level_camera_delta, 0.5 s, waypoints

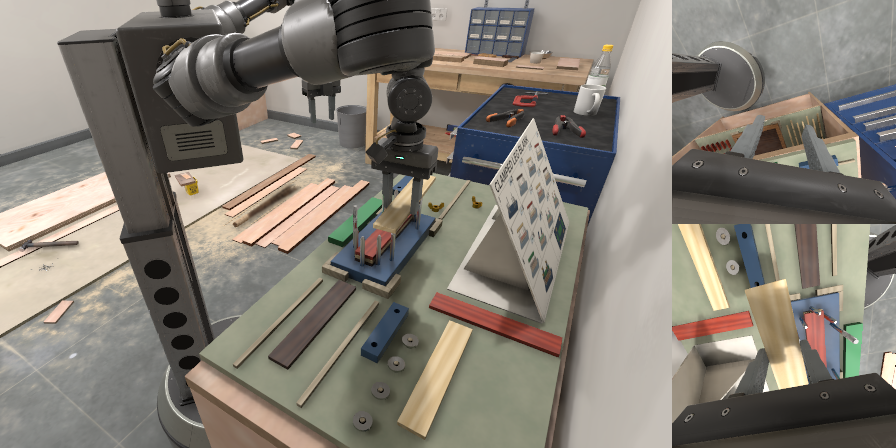R 120 384 665, 1 100 -1, -87 1 50, 44. L -50 384 1223, 0 100 0, 88 0 47, 53. Base. Camera 600, -1 54 84, 100 2 0

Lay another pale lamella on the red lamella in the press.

R476551593501505501490 L500500500500500500500 B500500500
